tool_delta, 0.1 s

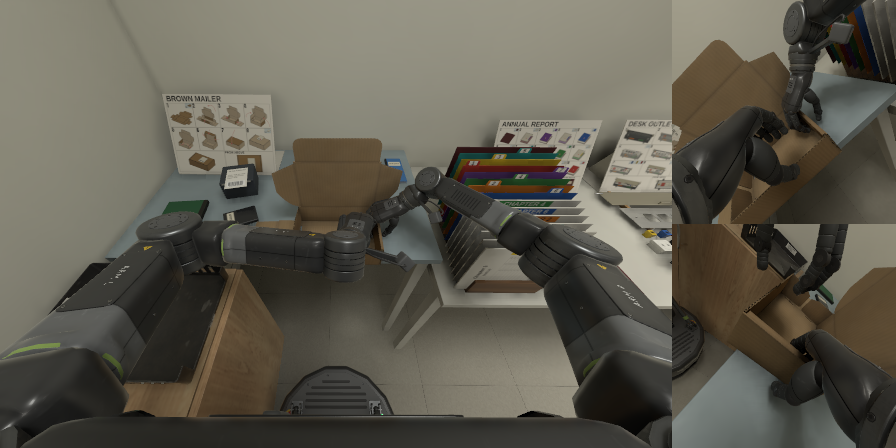R 132 561 445, -10 99 -1, -99 -10 -8, 30, tips 15 24 124, 21 70 126, 4 70 125, -12 70 122, -28 72 109. L 65 468 348, 6 96 27, -24 28 -93, 52, tips 15 -14 125, 21 -80 125, 4 -80 126, -12 -81 121, -27 -83 109. Base. Head 0 49. Camera 587, 0 75 66, 100 0 0

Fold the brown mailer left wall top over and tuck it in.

R500501493501500501501t500498500i500502500m500502500r500501500l500502500 L488501499501500499501t500500500i500500500m500501500r500500500l500500500
